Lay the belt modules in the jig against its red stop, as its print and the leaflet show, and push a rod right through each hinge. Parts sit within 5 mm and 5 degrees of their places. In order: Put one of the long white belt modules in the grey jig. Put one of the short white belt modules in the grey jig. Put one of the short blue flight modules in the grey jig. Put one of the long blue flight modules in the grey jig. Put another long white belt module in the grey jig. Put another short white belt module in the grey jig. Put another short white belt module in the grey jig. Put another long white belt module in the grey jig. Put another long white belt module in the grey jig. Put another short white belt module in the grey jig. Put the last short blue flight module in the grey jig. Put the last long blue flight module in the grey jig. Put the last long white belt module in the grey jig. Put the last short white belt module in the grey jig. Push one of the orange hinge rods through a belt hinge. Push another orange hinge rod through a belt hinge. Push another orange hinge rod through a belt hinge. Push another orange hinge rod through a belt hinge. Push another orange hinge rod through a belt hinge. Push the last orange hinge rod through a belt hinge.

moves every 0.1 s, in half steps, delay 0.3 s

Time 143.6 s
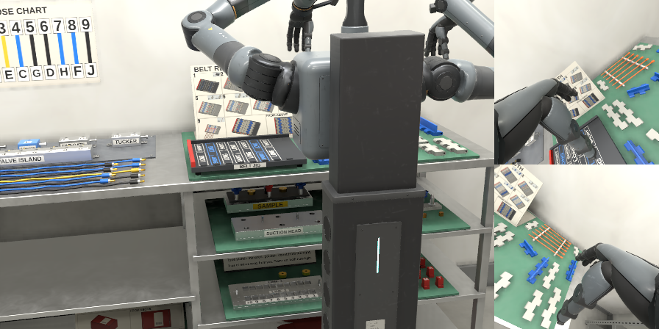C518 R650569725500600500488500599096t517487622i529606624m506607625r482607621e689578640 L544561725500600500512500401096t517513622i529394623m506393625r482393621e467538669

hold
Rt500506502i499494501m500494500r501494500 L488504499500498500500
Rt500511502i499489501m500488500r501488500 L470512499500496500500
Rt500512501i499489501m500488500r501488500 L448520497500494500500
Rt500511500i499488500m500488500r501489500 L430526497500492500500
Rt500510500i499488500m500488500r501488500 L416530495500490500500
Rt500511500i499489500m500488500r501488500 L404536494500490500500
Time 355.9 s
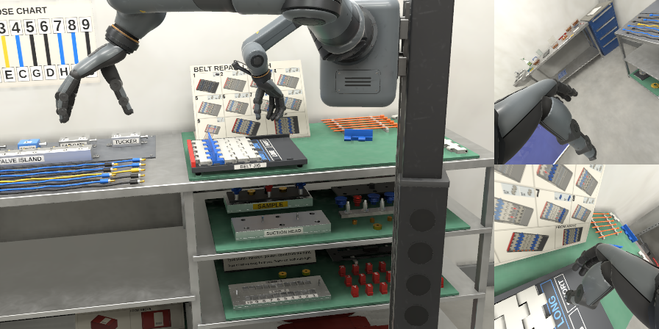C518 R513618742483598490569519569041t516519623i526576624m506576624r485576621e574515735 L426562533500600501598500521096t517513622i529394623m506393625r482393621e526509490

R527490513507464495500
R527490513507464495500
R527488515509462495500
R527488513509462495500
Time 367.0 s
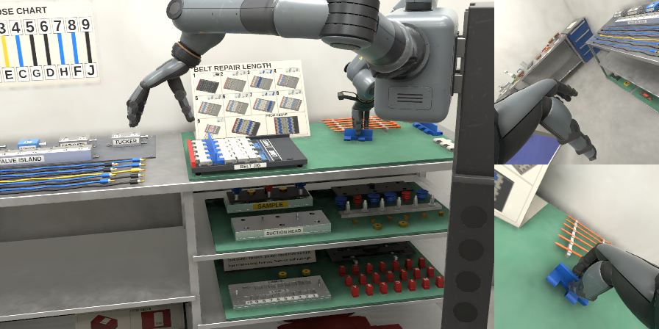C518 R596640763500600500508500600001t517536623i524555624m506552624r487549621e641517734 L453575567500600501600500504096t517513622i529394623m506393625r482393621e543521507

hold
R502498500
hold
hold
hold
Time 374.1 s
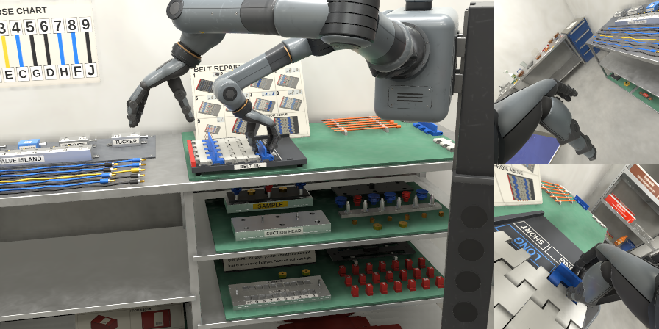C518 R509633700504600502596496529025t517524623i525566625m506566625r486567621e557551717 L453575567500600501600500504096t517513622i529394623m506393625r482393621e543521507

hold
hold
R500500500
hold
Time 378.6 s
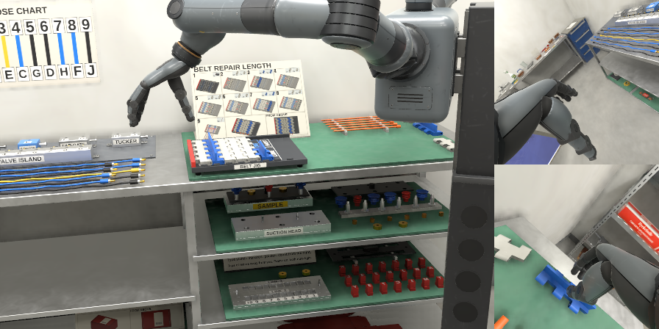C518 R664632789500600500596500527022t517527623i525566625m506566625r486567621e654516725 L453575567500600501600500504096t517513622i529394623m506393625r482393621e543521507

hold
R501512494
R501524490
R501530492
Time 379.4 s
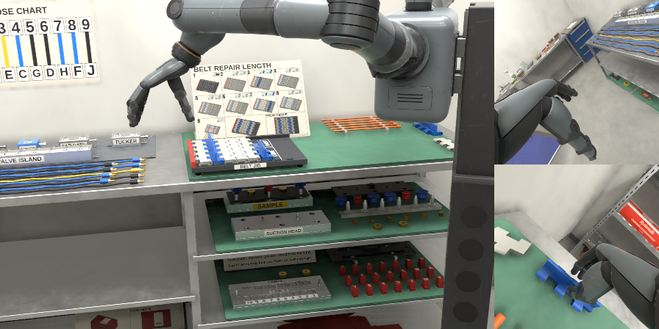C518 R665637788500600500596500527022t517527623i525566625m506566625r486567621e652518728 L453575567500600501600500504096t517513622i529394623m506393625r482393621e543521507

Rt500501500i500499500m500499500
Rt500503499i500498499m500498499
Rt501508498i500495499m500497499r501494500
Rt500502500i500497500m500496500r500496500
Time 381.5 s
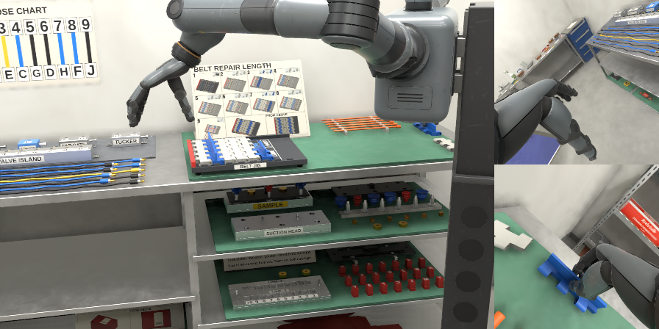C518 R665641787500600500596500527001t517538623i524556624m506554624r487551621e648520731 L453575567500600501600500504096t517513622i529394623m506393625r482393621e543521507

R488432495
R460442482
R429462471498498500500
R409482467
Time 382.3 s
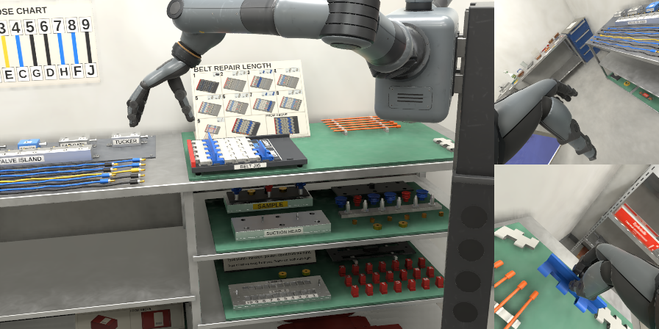C518 R648624781500600500596500528001t517538623i524556624m506554624r487551621e655511722 L453575567500600501600500504096t517513622i529394623m506393625r482393621e543521507

R404502460
R401502462
R399502462
R401502462
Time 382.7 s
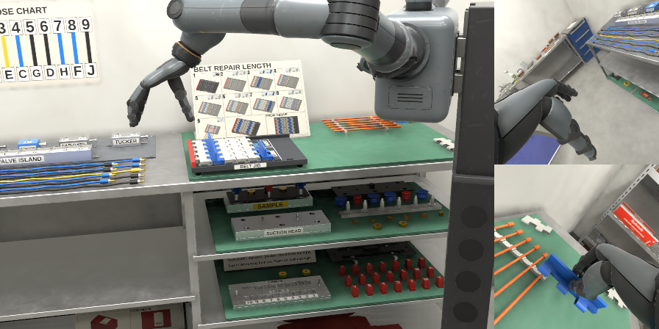C518 R629624773501600500596499529001t517538623i524556624m506554624r487551621e652514726 L453575567500600501600500504096t517513622i529394623m506393625r482393621e543521507

R401500462500498502500
R401500462
R401500462
R401502462
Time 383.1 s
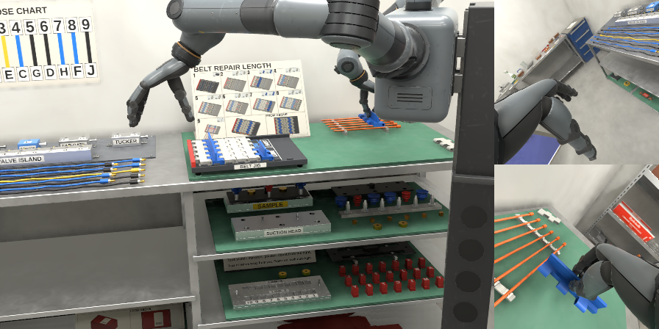C518 R605624764501600501596499529001t517538623i524556624m506554624r487551621e644519733 L453575567500600501600500504096t517513622i529394623m506393625r482393621e543521507

R401502462500498500500
R401500462
R401500462
R401500462e417528510
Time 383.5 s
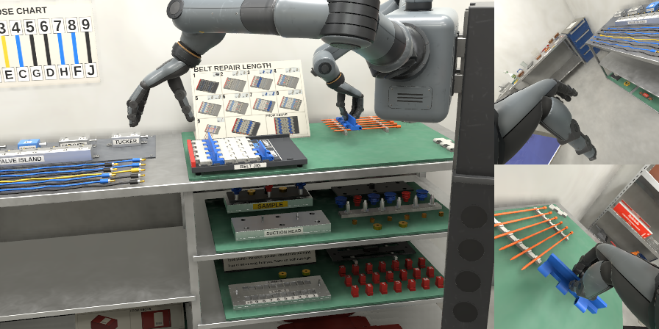C518 R583625756500600501595500530001t517538623i524556624m506554624r487551621e632526740 L453575567500600501600500504096t517513622i529394623m506393625r482393621e543521507

R401500462500498500500e415530505
R401498462e418532500
R404502460e412528491
R403502462
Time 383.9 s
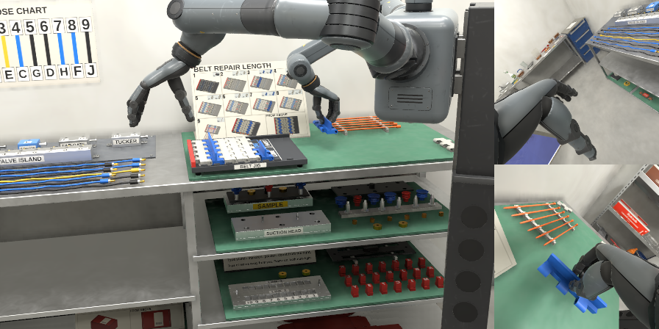C518 R562625747501600501595499531001t517538623i524556624m506554624r487551621e614533744 L453575567500600501600500504096t517513622i529394623m506393625r482393621e543521507

R403498462
R403500462500498502500t501515494
R407502462
R417506469
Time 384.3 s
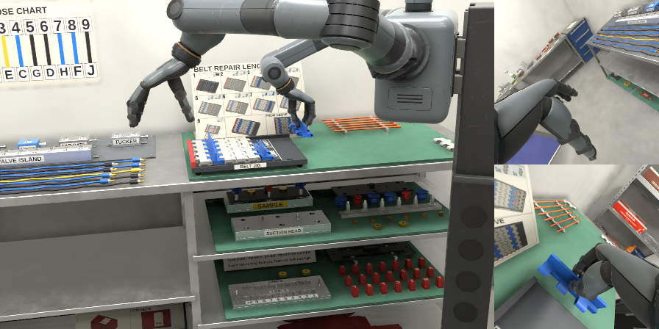C518 R540625739501600501595499531001t517538623i524556624m506554624r487551621e595540742 L453575567500600501600500504096t517513622i529394623m506393625r482393621e543522507

R430512477
R447514485
R463514492
R482508498
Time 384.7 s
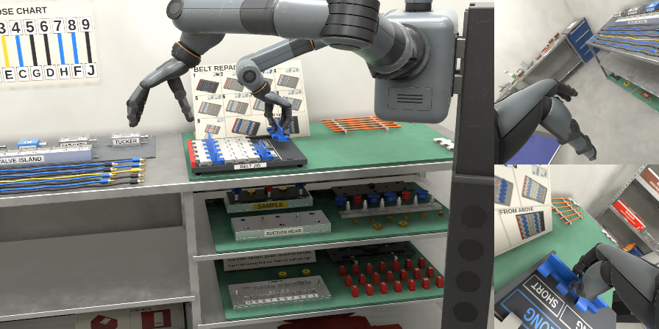C518 R521626732501600501595499532001t517538623i524556624m506554624r487551621e577546735 L453575567500600501600500504096t517513622i529394623m506393625r482393621e543521507

R496502500
hold
hold
R496510504502498498500
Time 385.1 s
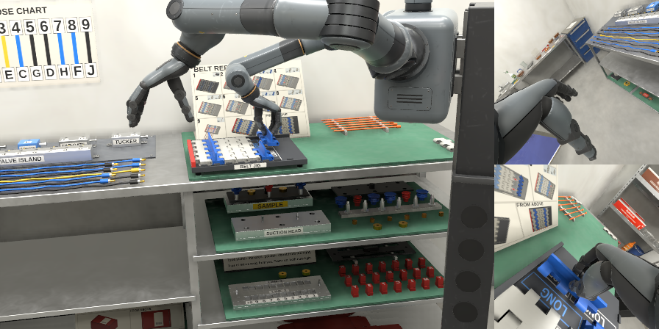C518 R514628730501600501595499532001t517538623i524556624m506554624r487551621e569549729 L453575567500600501600500504096t517513622i529394623m506393625r482393621e543521507

R491518505504498498500
R490520503
R492516503
R496508504
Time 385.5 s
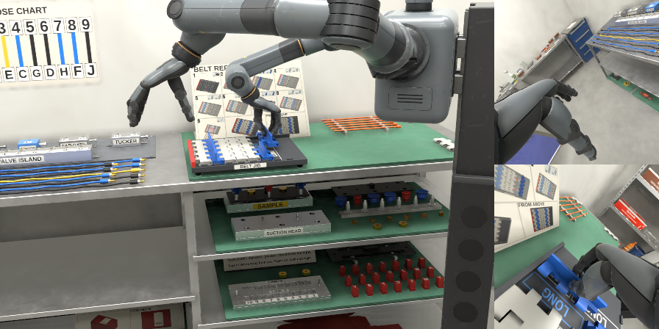C518 R514629730501600502595499532001t517538623i524556624m506554624r487551621e569550729 L453575567500600501600500504096t517513622i529394623m506393625r482393621e543521507

hold
hold
hold
R496500500t501514495
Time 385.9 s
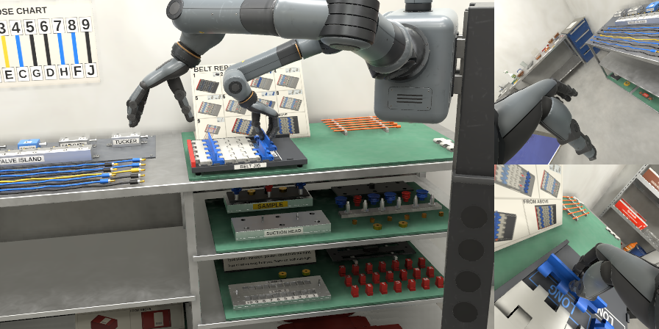C518 R512633731501600503594498533001t517538623i524556624m506554624r487551621e567552727 L453575567500600501600500504096t517513622i529394623m506393625r482393621e543521507

R490500501498502500500
R488500501
R488500499
R486500497
R486500497
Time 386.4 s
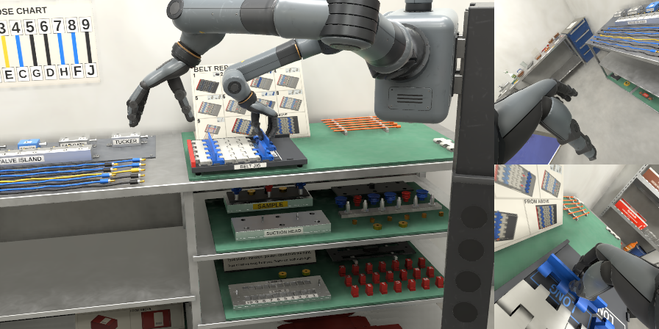C518 R511633731501600503594498533001t517538623i524556624m506554624r487551621e566552726 L453575567500600501600500504096t517513622i529394623m506393625r482393621e543521507

R484498496
R482498496
R484500496
R490500497t501511496i499493497m500496498
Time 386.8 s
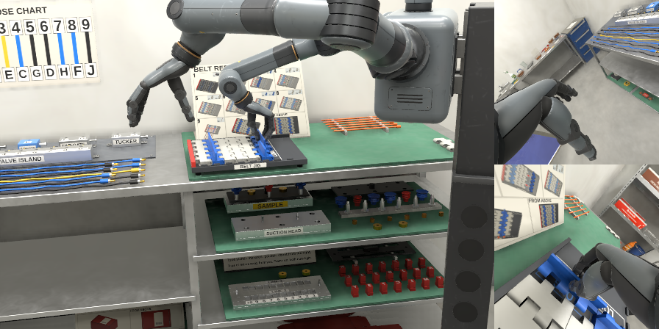C518 R508633731501600502595498532001t517537623i524556624m506554624r487551621e563553724 L453575567500600501600500504096t517513622i529394623m506393625r482393621e543521507

R496500500t500504499i500498499m500499499r500499500
Rt500499500i500501500m500501500r500501500
R500500500t500499500i500501500m500501500r500502500
Rt500498500i500502500m500502500r500502500
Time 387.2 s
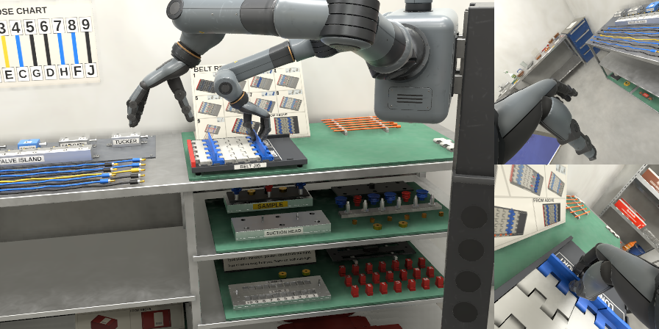C518 R505633730501600502595498532001t517537623i524556624m506554624r487551621e561554721 L453575567500600501600500504096t517513622i529394623m506393625r482393621e543521507

Rt500498500i500502500m500503500r500503500
Rt500494500i501506500m500507500r499507500
Rt500493500i501507500m500510500r499511500
Rr499512500
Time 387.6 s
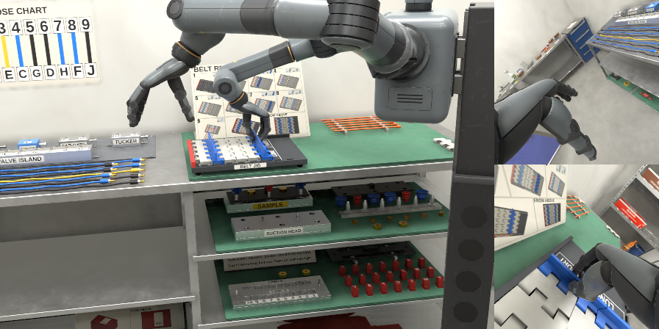C518 R504633730501600502595498532005t517535623i524558624m506555624r487552621e560554721 L453575567500600501600500504096t517513622i529394623m506393625r482393621e543521507

Ri500503501
R500500500500502500500m500502501
R498500502498510500500t500499501
R494500503498518500500
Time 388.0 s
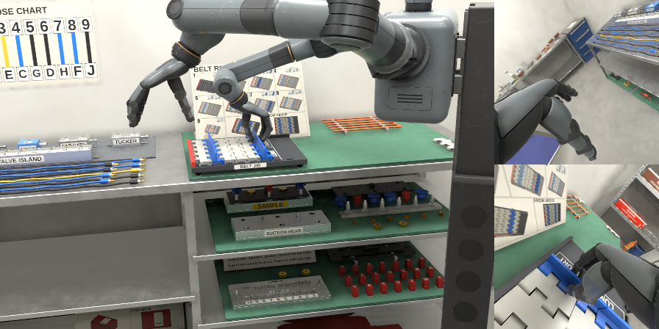C518 R504633730501600502595498532018t517529623i525564624m506563624r486561621e560554721 L453575567500600501600500504096t517513622i529394623m506393625r482393621e543521507

R492500503498520500500
R492500503496520500500
R494500501498512502500
R494500499500504502500
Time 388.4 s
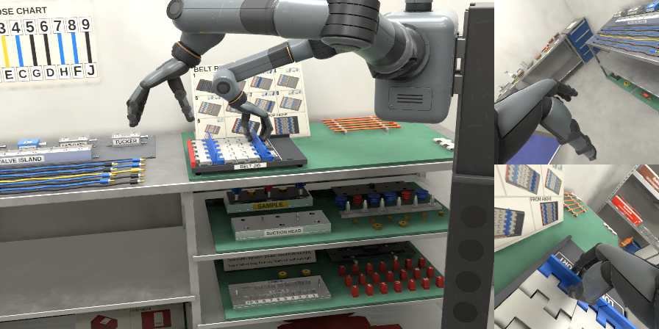C518 R504633730501600501597499525023t516527624i525566625m506567625r486567621e559555719 L453575567500600501600500504096t517513622i529394623m506393625r482393621e543521507

hold
hold
hold
R506480501
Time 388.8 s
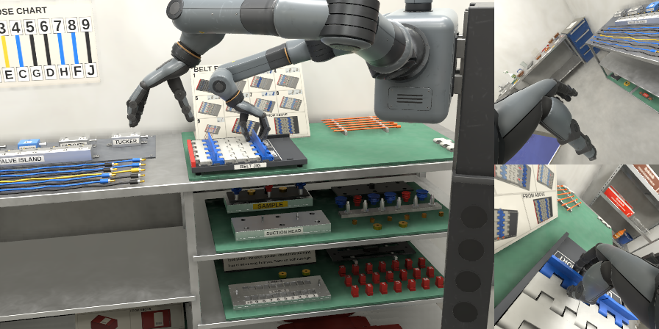C518 R502633731501600500599499516023t517527624i525566625m506567625r486567621e557556716 L453575567500600501600500504096t517513622i529394623m506393625r482393621e543521507

R516460504
R529448507
R545448513t500498500i500502500m500502500r500502500
R570466525t500493500i501508500m500507500r499507500e566458561
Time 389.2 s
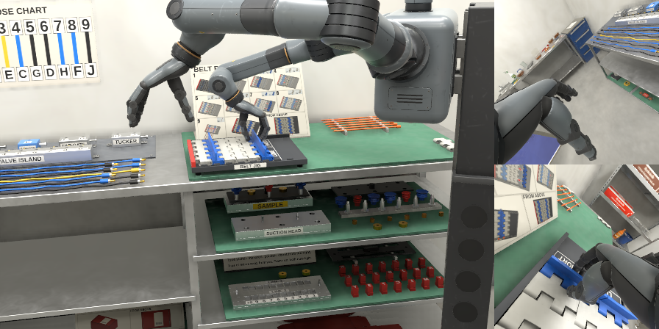C518 R502631731501600500599499516023t517527624i525566625m506567625r486567621e558555718 L453575567500600501600500504096t517513622i529394623m506393625r482393621e543521507

R593490536t500487500i501513500m500513500r499512500e580460563
R607504539r499511500
R609506539
R607504539
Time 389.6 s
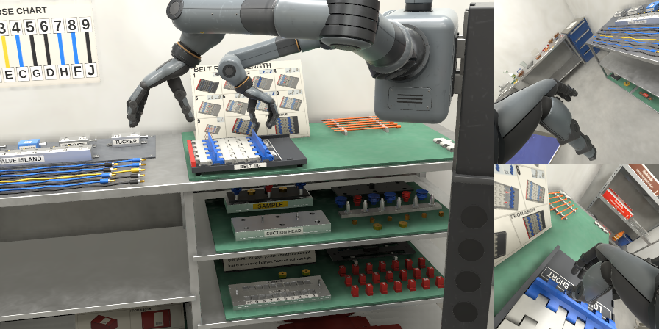C518 R512622734500600500599500516027t516525624i525569625m506569625r485569621e569547729 L453575567500600501600500504096t517513622i529394623m506393625r482393621e543521507

R605504539
R605504535
R605504531
R608504525
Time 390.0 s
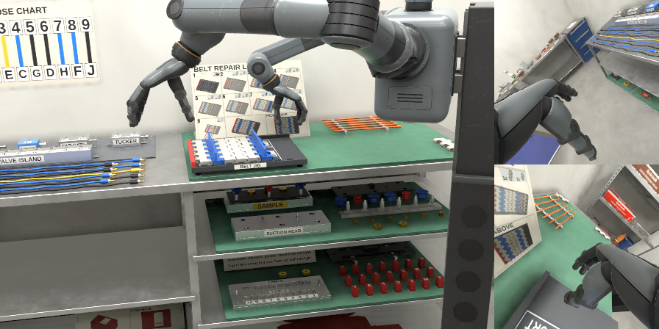C518 R535622742500600500599500516049t516514624i526579625m506580625r484580621e589541740 L453575567500600501600500504096t517513622i529394623m506393625r482393621e543521507

R610504521
R611502515
R612502507
R611504499
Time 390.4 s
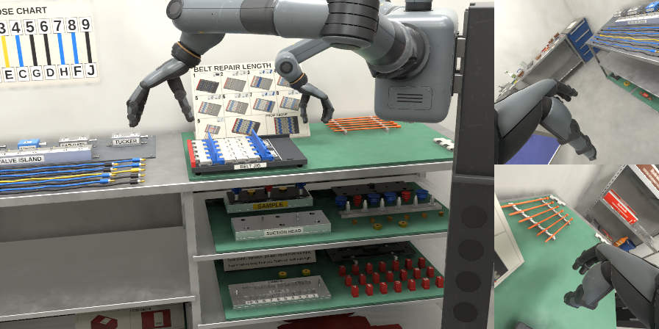C518 R559623749500600499599500516049t516514624i526579625m506580625r484580621e609535744 L453575567500600501600500504096t517513622i529394623m506393625r482393621e543521507

R611504495502500500500
R610502489
R610502483500500498500
R609502477
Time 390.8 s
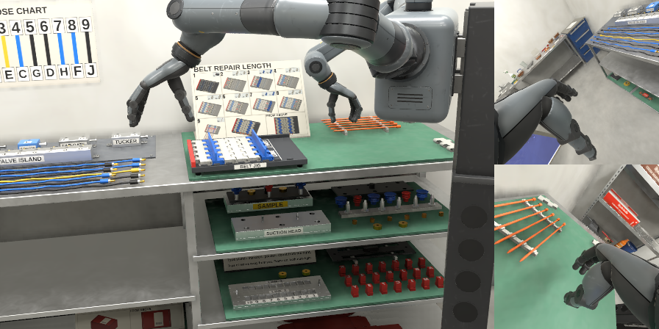C518 R583624751500600499599500516049t516514624i526579625m506580625r484580621e629527741 L453575567500600501600500504096t517513622i529394623m506393625r482393621e543521507

R609502473
R610504471e558460446
R608504469e554462441
R606502469e547460438
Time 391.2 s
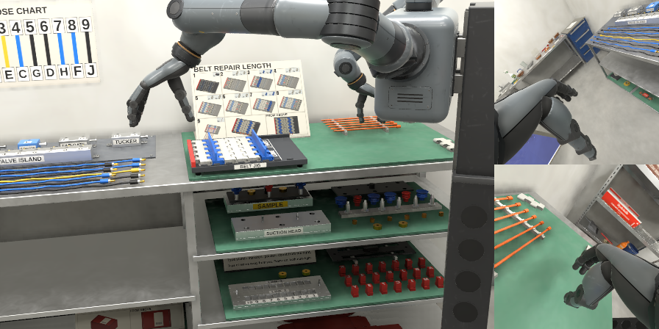C518 R607625747500600500599500516049t516514624i526579625m506580625r484580621e644518732 L453575567500600501600500504096t517513622i529394623m506393625r482393621e543521507

R608502469e537458437
R608502469e518452442
R606502469e491446455
R606502469e469444471
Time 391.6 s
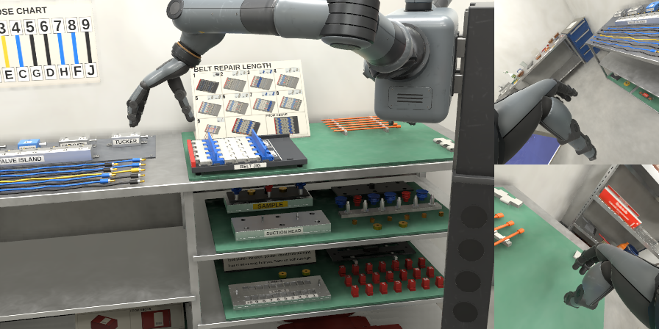C518 R631626741500600500599500516049t516514624i526579625m506580625r484580621e656509719 L453575567500600501600500504096t517513622i529394623m506393625r482393621e543521507

R603502472e457454490
R591508475500498500500e455472509
R574518480e461494530
R545528489e471518543
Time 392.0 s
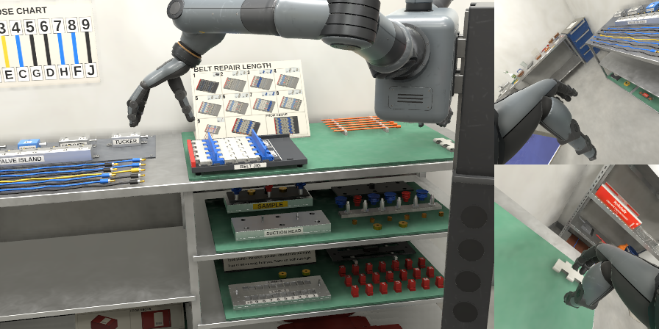C518 R654626734500600500599500516049t516514624i526579625m506580625r484580621e655498709 L453575567500600501600500504096t517513622i529394623m506393625r482393621e543521507

R521534496
R504524498
hold
hold
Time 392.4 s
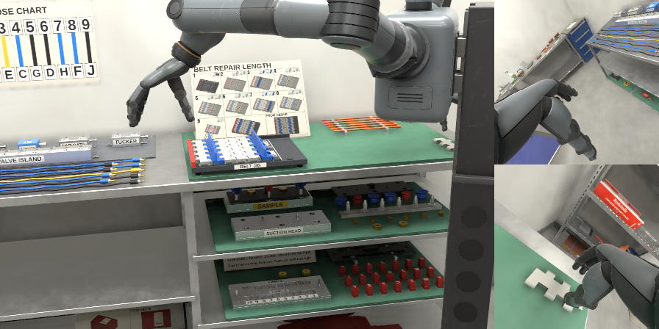C518 R670630729499600500599501517049t516514624i526579625m506580625r484580621e647496714 L453575567500600501600500504096t517513622i529394623m506393625r482393621e543521507

hold
R497514494
R495530489500502498500
R497540492
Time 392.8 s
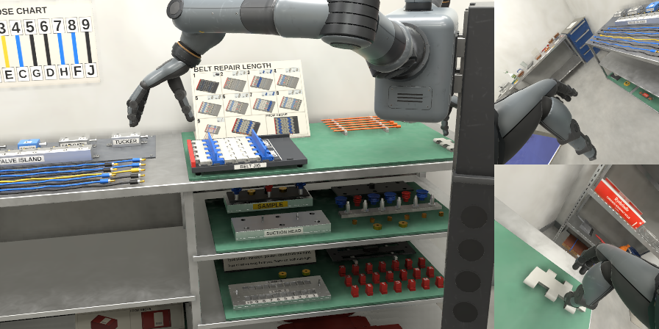C518 R671633729500600500599500517049t516514624i526579625m506580625r484580621e647499718 L453575567500600501600500504096t517513622i529394623m506393625r482393621e543521507

R498544496t500506500i500497500m500497500r500497500
R500538498t500508500i499492500m500491500r501492500
R500526498i499488500m500488500r501488500
R498512498t500505500i499494500m500494500r500495500
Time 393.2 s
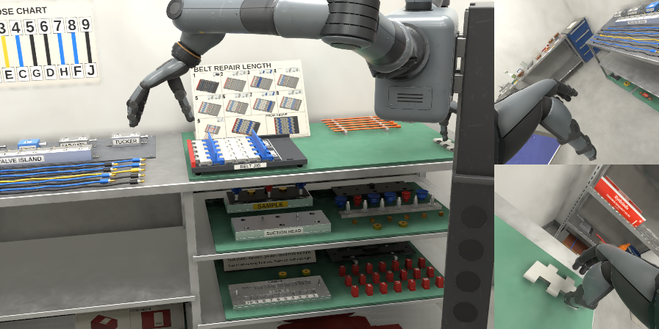C518 R670638727500600500599500516049t516514624i526579625m506580625r484580621e647504723 L453575567500600501600500504096t517513622i529394623m506393625r482393621e543521507

R498504500t500501500i500499500m500499500r500495500
Rt501508499i500497499m500499499r500496500
Rt501515496i499492497m500496498
Rt502520495i499489497m500494498
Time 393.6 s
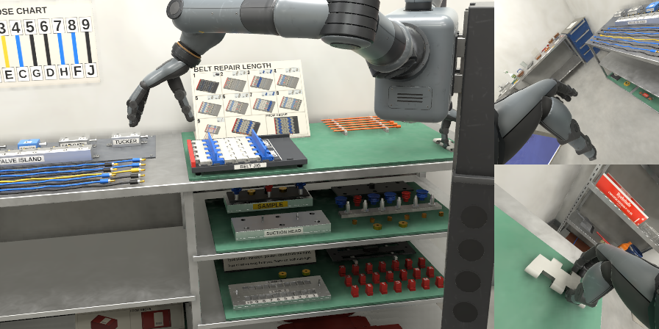C518 R670644727501600500599499516034t517520624i526571625m506571625r485570621e646510727 L453575567500600501600500504096t517513622i529394623m506393625r482393621e543521507

R500504500500500500500
Rt502520495i499489498m500494498r500498500
hold
R502500500
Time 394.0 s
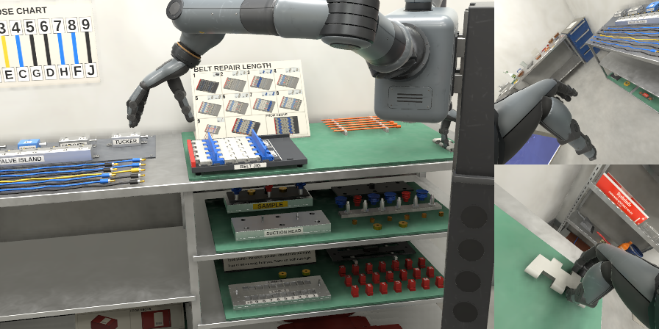C518 R670644727500600500599500516033t516521623i526571624m506571624r486567621e646510727 L453575567500600501600500504096t517513622i529394623m506393625r482393621e543521507

R502484500
R500462500
R496438500
R484424498
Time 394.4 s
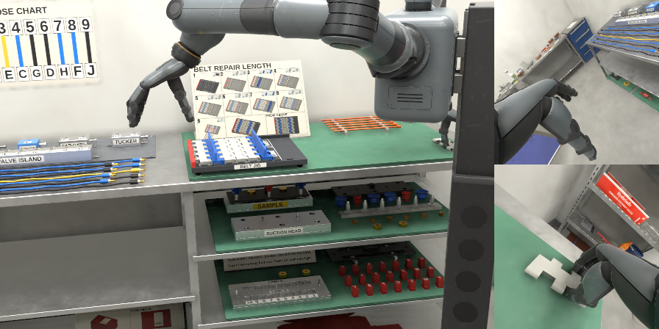C518 R670644727500600500599500516032t516522623i526570625m506571624r486565621e646510727 L453575567500600501600500504096t517513622i529394623m506393625r482393621e543521507

R449440503e504448444
R413466507e509480471
R394488511e508508501
R388498513500502500500e506524523
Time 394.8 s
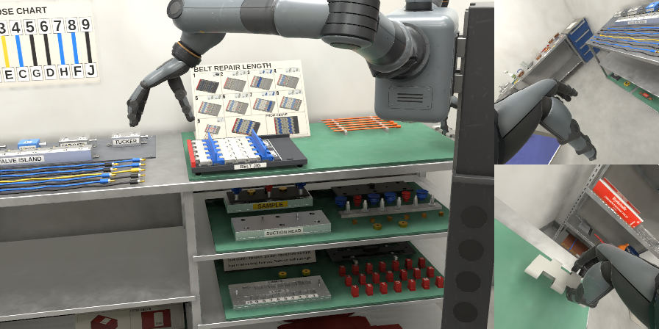C518 R668632727500600500599500516032t516522623i526571625m506571624r486565621e647498717 L453574567500600501600500504096t517513622i529394623m506393625r482393621e543521507

R388502511
R389502509
R389502507
R389502507500502502500
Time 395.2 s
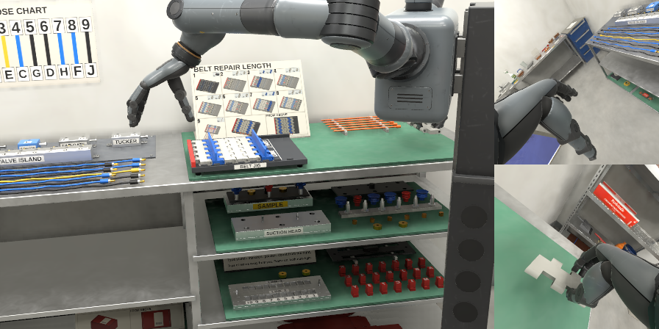C518 R644627729501600500599499515032t516522623i526571625m506571624r486565621e648498716 L453575567500600501600500504096t517513622i529394623m506393625r482393621e543521507

R389502503
R388502499
R390502493
R391502487
